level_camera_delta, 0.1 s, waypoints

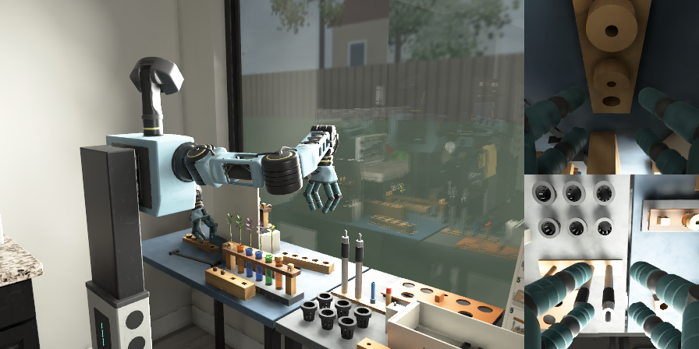R 182 333 1262, 0 100 0, -71 -1 71, 28, tips 18 -23 131, 19 22 131, -19 22 131, -19 -22 131. L -260 613 1826, 34 87 -37, 73 0 68, 39, tips 18 28 131, 19 -27 131, -19 -27 131, -19 28 131. Base. Camera 673, 0 18 98, 100 2 0

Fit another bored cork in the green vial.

R500500500500500500501t500499500i500500500m500500500r500499500 L500516500500501499501t500500500i500500500m500500500r500499500 B501501500
